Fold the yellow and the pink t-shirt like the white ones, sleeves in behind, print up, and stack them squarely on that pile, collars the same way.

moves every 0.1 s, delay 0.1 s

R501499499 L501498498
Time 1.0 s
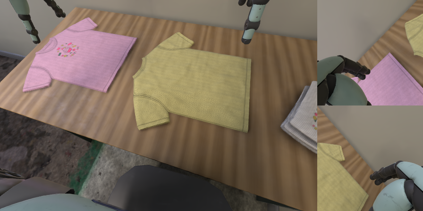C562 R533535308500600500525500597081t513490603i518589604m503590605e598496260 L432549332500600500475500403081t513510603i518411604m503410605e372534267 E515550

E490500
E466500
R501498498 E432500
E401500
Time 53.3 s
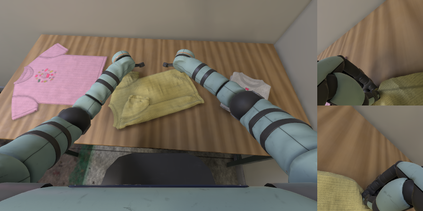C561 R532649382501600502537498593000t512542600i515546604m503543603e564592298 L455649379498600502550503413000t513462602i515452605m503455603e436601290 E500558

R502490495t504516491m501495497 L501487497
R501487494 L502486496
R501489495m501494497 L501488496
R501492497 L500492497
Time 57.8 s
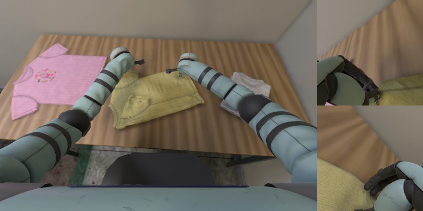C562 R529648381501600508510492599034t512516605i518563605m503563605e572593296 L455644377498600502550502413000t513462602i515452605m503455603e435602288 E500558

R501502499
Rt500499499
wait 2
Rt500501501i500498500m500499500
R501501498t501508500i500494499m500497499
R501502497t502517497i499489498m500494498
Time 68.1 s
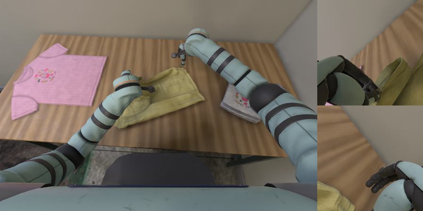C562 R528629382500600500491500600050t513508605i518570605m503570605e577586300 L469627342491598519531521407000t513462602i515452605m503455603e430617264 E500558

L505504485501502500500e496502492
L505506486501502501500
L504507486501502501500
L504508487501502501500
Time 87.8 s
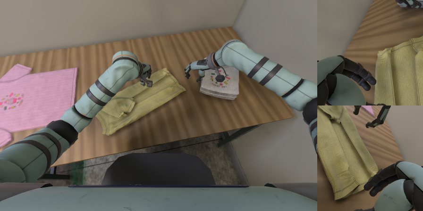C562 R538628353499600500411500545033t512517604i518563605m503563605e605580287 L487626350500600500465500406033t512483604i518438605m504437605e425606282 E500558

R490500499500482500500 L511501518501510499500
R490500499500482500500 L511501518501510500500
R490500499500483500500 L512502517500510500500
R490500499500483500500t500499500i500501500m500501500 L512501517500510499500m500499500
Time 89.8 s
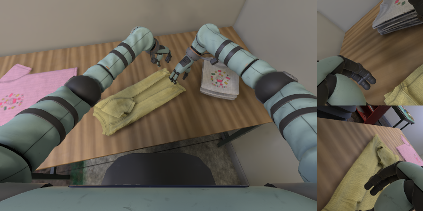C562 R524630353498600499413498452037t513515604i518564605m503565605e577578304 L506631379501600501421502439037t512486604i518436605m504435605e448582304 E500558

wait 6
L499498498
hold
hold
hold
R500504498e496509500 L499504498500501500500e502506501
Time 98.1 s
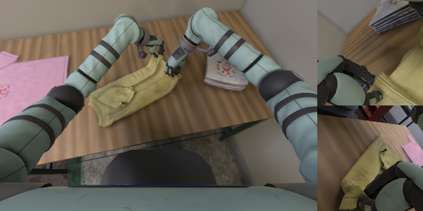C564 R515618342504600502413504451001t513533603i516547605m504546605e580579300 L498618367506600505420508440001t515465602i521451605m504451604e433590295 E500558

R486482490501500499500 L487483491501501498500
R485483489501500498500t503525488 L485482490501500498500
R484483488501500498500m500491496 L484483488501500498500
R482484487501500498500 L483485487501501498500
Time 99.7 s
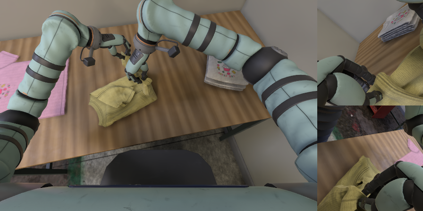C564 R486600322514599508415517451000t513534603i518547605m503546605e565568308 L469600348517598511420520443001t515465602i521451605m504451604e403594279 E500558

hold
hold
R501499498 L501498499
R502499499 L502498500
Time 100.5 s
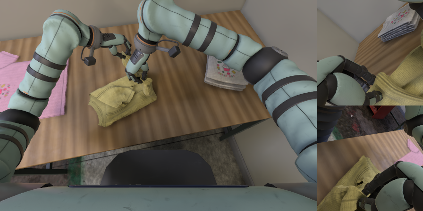C564 R486600322514599508415516451000t513534603i518547605m503546605e565568308 L469600348517598511420520443001t515465602i521451605m504451604e403594279 E500558

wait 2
R491497492501500499500 L491497492501501499500
R481496485502499498500 L481497484502501499500
R476497482502499498500 L476499482502501498500
R476500482501500498500 L476501484502501498500
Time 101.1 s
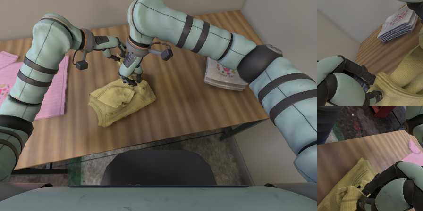C565 R480600318516598510415519450000t513534603i518546605m503546605e561567308 L463600344518598513420522444001t515465602i521451605m504451604e399594275 E500558

R479504485501500498500 L479503485501501498500m500509496
R481505486501500498500e479505497 L481505486501501498500
R482507487m501491495 L482507488
R482508487501500499500 L482508488501500499500e496508479
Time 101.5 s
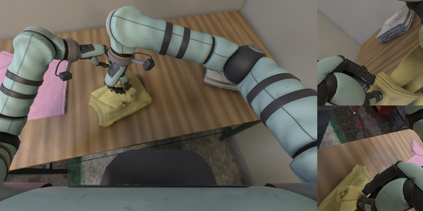C564 R471602312520597511416523451000t513534603i518546605m503546605e552567308 L454602338521597515420526446001t515465602i521451605m504451605e393596265 E500558

R483509488502499498500 L484509489501500498500i495517492e498509479
R485510489 L485510490501500498500
R486511490501500499500 L487511491501501498500
R488511491501500498500 L488512492501501499500i502518492
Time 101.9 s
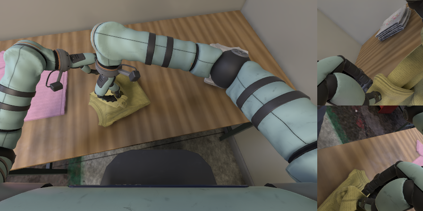C564 R464607308522597513417525450000t513534603i518546605m504546605e544569306 L447607334524596516421529447001t513464602i514451605m504452605e391599256 E500558

R489512492501500498500 L490513493501500499500
R490513493502500499500 L491513494501500499500
R492513494502500499500 L492513494501500499500
R494513495501500499500 L494513495501500499500
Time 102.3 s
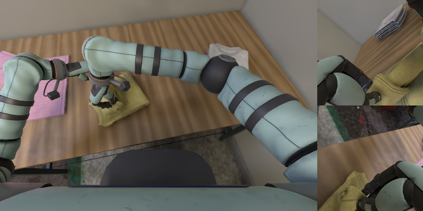C564 R458613305525596515418529451000t513534603i518546605m504546605e538571304 L442613331526595518421532448001t513464602i514451605m504452605e391602248 E500558

R495513496501500499500 L495513497501501499500
R496514496501500499500e492501497 L496513497501501499500
R497513497501500499500e494495500 L497513497501500499500
R498512498501499499500e494494500 L498513498501500499500
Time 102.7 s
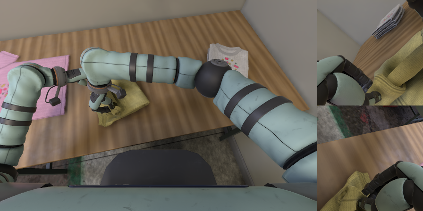C564 R456620304527595516418531451000t513534603i518546605m504546605e534573302 L439619330529594519421534449001t513464602i514451605m504452605e393604244 E500558

R499512498501499499500e494496499 L499512499501500499500
R500511498501500499500e495498499 L500511499501500499500
R500510499501500499500e495499499 L500510499501500499500
R500509499501500499500e495499499 L500509499501500499500
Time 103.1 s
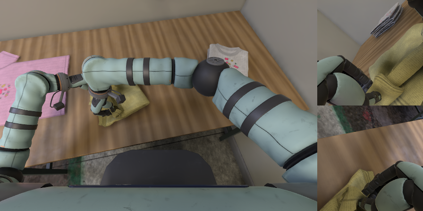C564 R455626303529594518419534451000t513534603i518546605m504546605e532571302 L439626330530593520422537449001t513464602i514451605m504452605e396607242 E500558

R501505499
L501500499
hold
hold
hold
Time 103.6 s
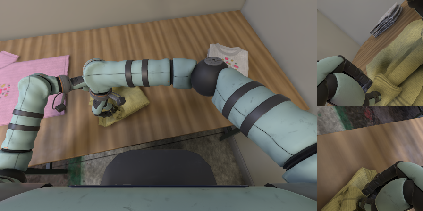C564 R455628303529594518420535451000t513534603i518546605m504546605e532570302 L439628330531593521422537450001t513464602i514451605m504452605e397608241 E500558

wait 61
R500498499500501501500 L500498499
R499497498499502502500t502520491i499486493m500493496e500495502 L499497498499500501500t502482492i503516494m500507497
R499497497499502502500t500506498i499495498m500499499e500493503 L499497498499501502500t501487495i503513495m500505498
R499498498499501502500t499497501i499502500m500503500e500495502 L499497498499501502500t500499500i502504499m500500499
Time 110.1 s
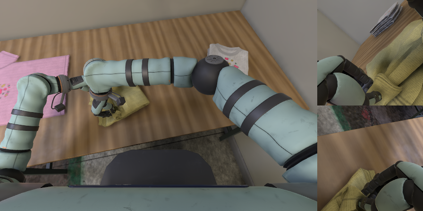C564 R455627303528594517418533452000t514534604i519546605m504546605e532570302 L438628330531593520422537449001t514464602i515451605m504452605e397608241 E500558

R499498498499502502500t499492501i499507500m500507500 L499497498499500502500t498509501i500497500m500496500
R499497498499502502500t500494501i500504500m500504500 L500497498499500502500t498508501i500498500m500497500
R500497498499502502500t500491500i500508500m500507500 L499497498499500502500t498512501i500493500m500493501
R500497498499502502500t500497500i500502500m500502500 L499497498499500502500t499506501i500496500m500497501
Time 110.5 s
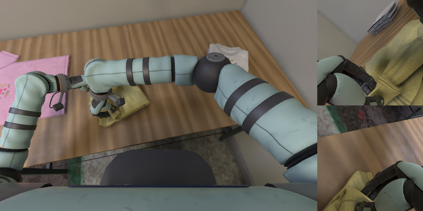C564 R454627302526596515416530454012t513527605i518551605m504552605e533568303 L437627329528594518420533449011t513472604i517449605m504448605e395607241 E500558

R499497498499502503500t500494500i500506500m500505500 L499497497499501502500t500506500i500494500m500494500
R499497498t500498500i500502500m500502500 L499497497499501502500t500502500i500498500m500498500
R499497498499502502500t500494500i500506500m500506500 L499497498499500502500t500505500i500495500m500495500e500500503
R499497497499502502500 L499498498499500502500
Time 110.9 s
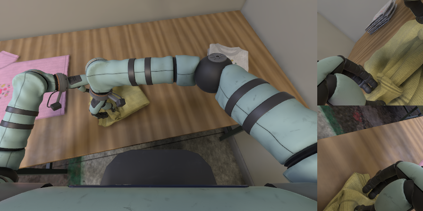C564 R453626302523596513414527456021t513523605i518556605m504556605e534569303 L436626329525595517419530449023t512478604i517443605m504443605e393605242 E500558

R499498497500501502500 L499498498499500501500
R497499497500501502500 L498497497499500501500
R495498495499501502500 L496498495499500502500
R493498493499502502500 L495498494499501502500
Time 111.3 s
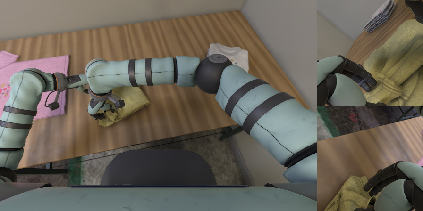C564 R452626301521597512413524458029t512518605i518560605m504561605e534570303 L435626328523596515419528449030t512482604i517440605m504440605e393605242 E500558

R491498493499503503500e494499498 L493498493499501502500
R490498492499503503500e494496498 L492498493498500503500
R491498492499502503500e494496499 L492497493498500503500
R492498493499502503500e496497499 L492497493498501503500
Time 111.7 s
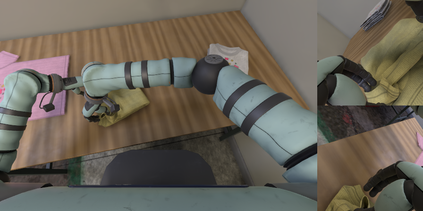C564 R447626298517598509410519461030t512518605i518560605m504561605e532569302 L432626325519597512417523449030t512482604i517440605m504440605e390603240 E500558

R494497495499503504500e498497501 L492498494498501503500
R497497497498503504500e501496502 L493497496499500503500
R501496498498503503500 L494495497499500503500
R503492499499503503500e506494504 L495493497498501503500
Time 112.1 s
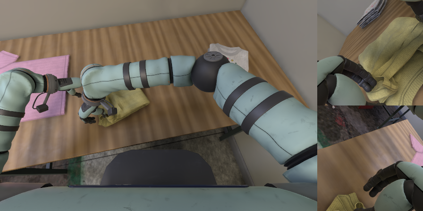C564 R444625296513599506408514464030t512518605i518560605m504561605e531567303 L428625323515598510416518449030t512482604i517440605m504440605e388600239 E500558

R504489500499503504500e508493505 L495490497498501503500
R505486501498503504500e510495506 L494486498498500503500
R506483501498503504500 L495484498498500503500
R507481501499503503500 L495483498498501503500
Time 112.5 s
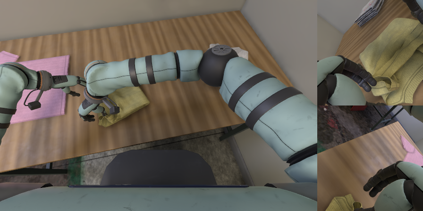C564 R446621297507600503405508468030t512518605i518560605m504561605e535565305 L425621322511599507415513449030t512482604i517440605m504440605e384596240 E500558

R507481501499503503500 L495481499498501503500
R507482501498502503500 L496482498498500503500
R506482501498502503500 L497484498498500502500
R505484501499502503500 L498485498499501502500
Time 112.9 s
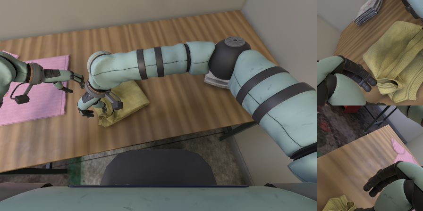C564 R448613297503600501404503472030t512518605i518560605m504561605e541562308 L422614322507600504414508449030t512482604i517440605m504440605e379589243 E500558

R504489500 L499488499
R503492500500501501500 L499492499499500501500
hold
hold
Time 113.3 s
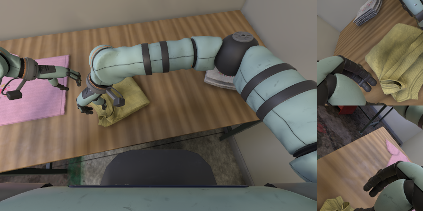C564 R449609298500600500403500474030t512518605i518560605m504561605e544560309 L421610322505600502414505450030t512482604i517440605m504440605e377585244 E500558

hold
B499502498
B496508493
B491516487
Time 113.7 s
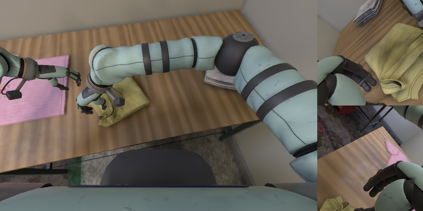C565 R449609298500600500403500474030t512518605i518560605m504561605e543560309 L421610321505600502414505450030t512482604i517440605m504440605e376585244 E500558

B486525480
B482533473
B479540466
B476547461
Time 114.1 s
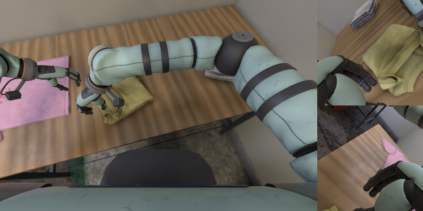C565 R448609297500600500403500474030t512518605i518560605m504561605e542560308 L421610321504600502414505450030t512482604i517440605m504440605e375585243 E500558

L500499500 B474552457
B472556454
B470558452
B469560451
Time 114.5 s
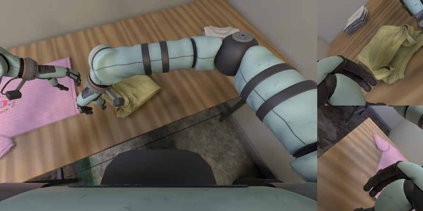C564 R449609298500600500403500474030t512518605i518560605m504561605e544560311 L421610322505600502414505450030t512482604i517440605m504440605e379585243 E500558

B470561451
B470560451
R501499500 B471556453
B473552457
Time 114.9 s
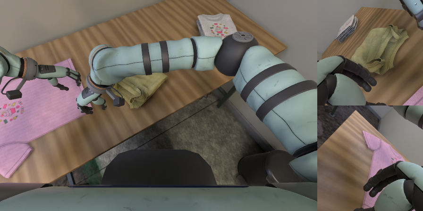C564 R449609298500600500403500474030t512518605i518560605m504561605e545560312 L421610322505600502414505450030t512482604i517440605m504440605e379585244 E500558

B476548461
B479541466
B482534471
B486527478
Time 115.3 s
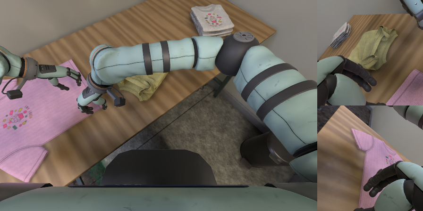C564 R450609298500600500403500474030t512518605i518560605m504561605e546560311 L422610322505600502414505450030t512482604i517440605m504440605e379585245 E500558

B490518485
B495509492
hold
hold
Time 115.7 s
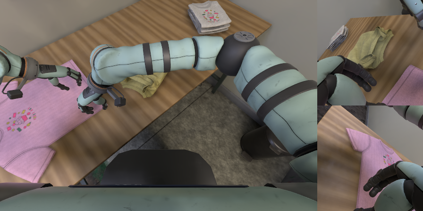C564 R450609298500600500403500474030t512518605i518560605m504561605e545560310 L422610322505600502414505450030t512482604i517440605m504440605e378585245 E500558

hold
R499498498500500500500
hold
R500499498
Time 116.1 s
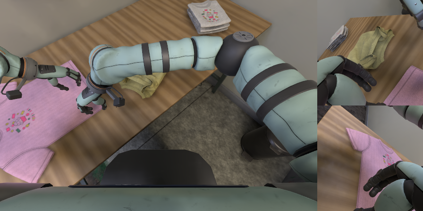C565 R449609298500600500403500474030t512518605i518560605m504561605e543560309 L421610321505600502414505450030t512482604i517440605m504440605e376585244 E500558

hold
hold
hold
hold
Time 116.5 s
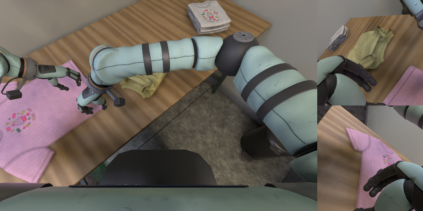C564 R449609298500600500403500474030t512518605i518560605m504561605e544560309 L421610322505600502414505450030t512482604i517440605m504440605e376585244 E500558

R501499499500501500500 L501498499
R502499500 L502498500
R503498501500503500500 L503498501
R504498502500504500500 L504499501i500499500
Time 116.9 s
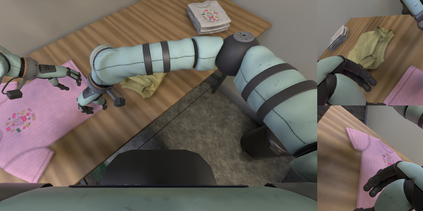C564 R449609298500600500403500476030t512518605i518560605m504561605e544560309 L422610322505600502414505450030t512482604i517440605m504440605e377585245 E500558

R506499504500506500500 L506499502500499501500
R507499504500507500500 L507498503
R507499505500508499500 L507498504499499501500
R508499506499509499500 L508498505
